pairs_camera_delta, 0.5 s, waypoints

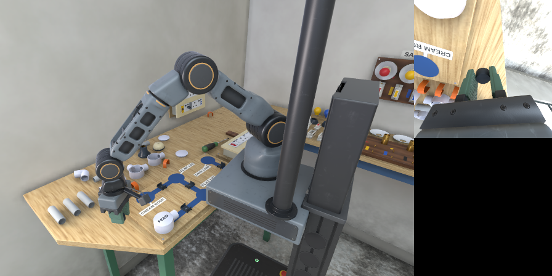R -267 238 745, -1 89 46, -17 45 -87, 26. Base. Camera 626, 0 -89 -46

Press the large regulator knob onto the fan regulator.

position x=+69 y=-85 z=+69 rotation rx=-0.2 ry=+12.2 rz=+6.2 grip=-11
